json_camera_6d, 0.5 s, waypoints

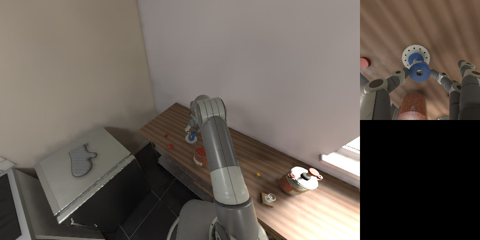R 119 104 1024, 0 72 70, 95 -22 22, 49, tips 0 -38 176, 30 100 174, 0 34 178, -30 95 176. Base. Camera 883, 0 -72 -69
{"arm": {"position": [0.119, 0.104, 1.024], "rotation": [-0.309, -0.662, 0.683, 0.951, -0.218, 0.219], "gripper": 0.049, "thumb": [0.000, -0.038, 0.176], "index": [0.030, 0.100, 0.174], "middle": [0.000, 0.034, 0.178], "ring": [-0.030, 0.095, 0.176]}, "base": [0.000, 0.000, 0.000]}

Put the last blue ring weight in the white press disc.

{"arm": {"position": [0.103, 0.106, 1.033], "rotation": [-0.309, -0.662, 0.683, 0.951, -0.217, 0.221], "gripper": 0.035, "thumb": [0.000, -0.026, 0.174], "index": [0.030, 0.094, 0.176], "middle": [0.000, 0.016, 0.173], "ring": [-0.030, 0.095, 0.176]}, "base": [0.000, 0.000, 0.000]}
